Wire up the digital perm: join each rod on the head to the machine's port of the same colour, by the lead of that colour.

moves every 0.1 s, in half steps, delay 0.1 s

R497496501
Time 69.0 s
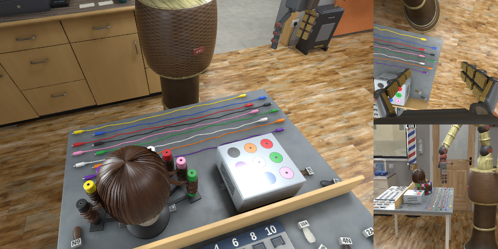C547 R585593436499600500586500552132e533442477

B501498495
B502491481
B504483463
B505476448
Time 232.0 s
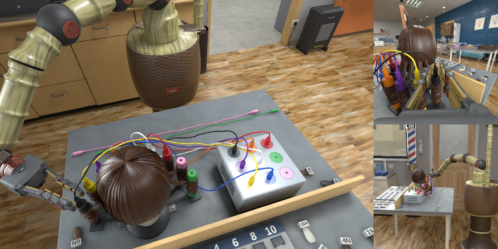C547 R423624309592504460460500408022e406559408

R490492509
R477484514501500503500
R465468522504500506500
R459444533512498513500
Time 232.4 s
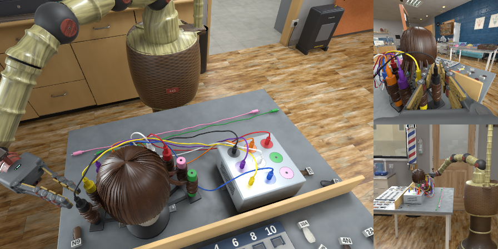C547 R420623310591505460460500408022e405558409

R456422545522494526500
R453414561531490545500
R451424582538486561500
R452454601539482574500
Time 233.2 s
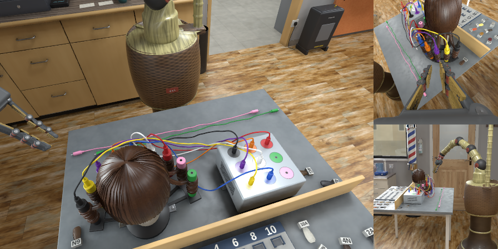C547 R400608344557582492471510405022e413506426

R472580601504462580500
R477586588499464566500
R484586571497468550500
R490580552495476533500
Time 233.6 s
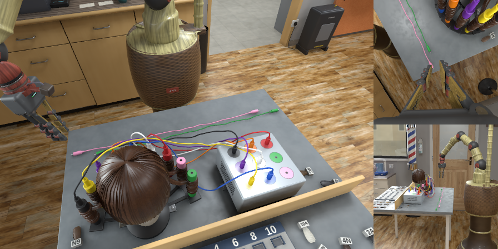C547 R395625363510599502492502400022e427491434

R493570534496486520500
R495554522498492510500
R499538513
R501522507
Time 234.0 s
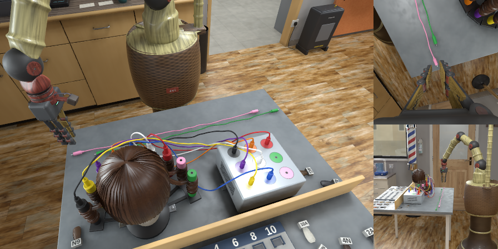C547 R393639369498600500502500400022e429492434

R501508503
R501500503
hold
hold
hold
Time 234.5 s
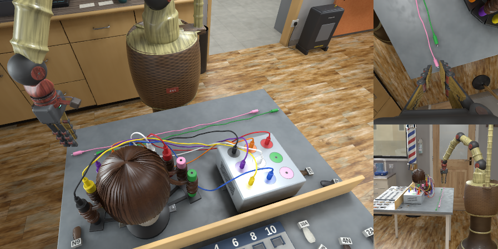C547 R393641370498600500502500400022e429494433

R503512503499486502500
R507530505499472502500
R508550507500460500500
R506556507500456500500
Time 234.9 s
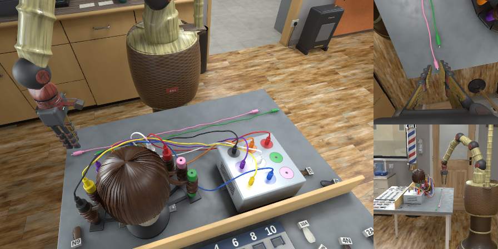C547 R394646370497600499515500401022e428495432

R504552506500468500500
R503536503
R503524503
R503516503499500502478
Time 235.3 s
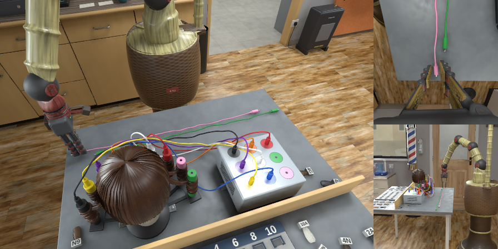C547 R394656371498600499533500406022e426502427

R501510503
R500504500
hold
R501496503
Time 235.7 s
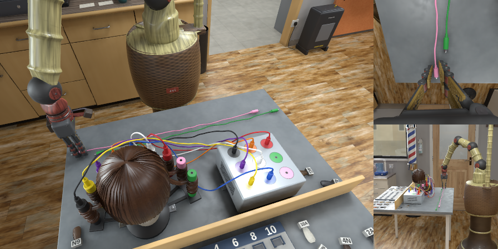C547 R394659371497600499533500406015e426504426

hold
R501496503
hold
hold
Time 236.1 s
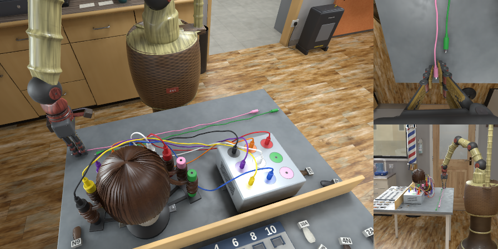C547 R394659371497600499533500406012e426504426

R501486503
R501470503500498500500
R502442501504490500500
R504414502510478502500
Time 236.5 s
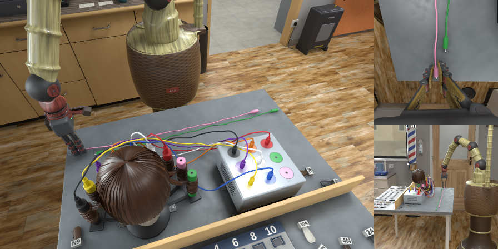C547 R394655371497600499534500406012e426502427

R509386499518456503500
R519370497527436507500
R529368492535422510500
R543376490540412512500
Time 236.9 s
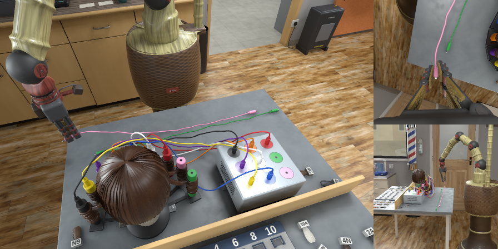C547 R397632370492599512564514425012e433492432

R559392487544408514500
R573408485545406516500
R587426484546406521500
R594440482545406523500
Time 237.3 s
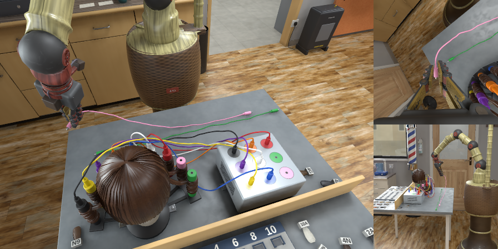C547 R409612366468591528592536487012e448486431

R600454483545408527500
R605464482544410531500
R606472483542410535500
R608478484541412538500
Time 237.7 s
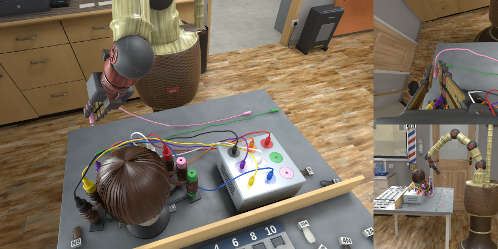C547 R430603362434572522569546557012e468486429

R611484483538412544500
R613490482537414547500
R619494479531416552500
R622500476527416554500
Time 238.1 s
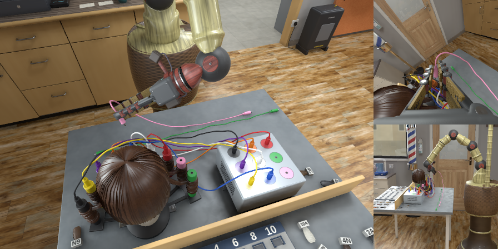C547 R453600357411545488506536593012e489488431

R625506474521420554500
R625516469515426554500
R617530463511436548500
R600542461506450539500
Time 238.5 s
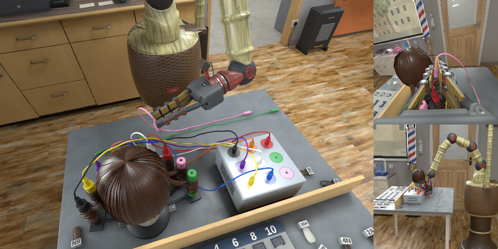C547 R480602351418516444446512583012e507497432

R568550461503466525500
R534554464499480513500
R506548474
R493536484500498500500
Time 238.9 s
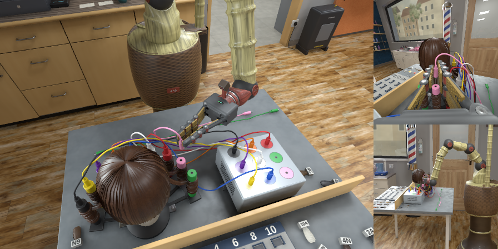C547 R493613343430504428428500570012e517511427

R490520492
R493508497500500500500
hold
hold
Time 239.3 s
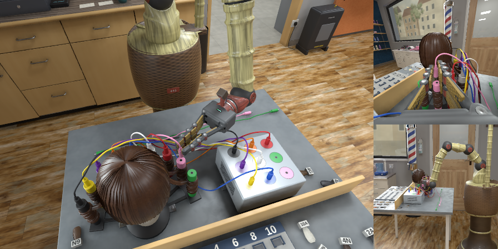C547 R492618341431504428428500569012e518517424

hold
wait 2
R493498501
hold
Re509498484
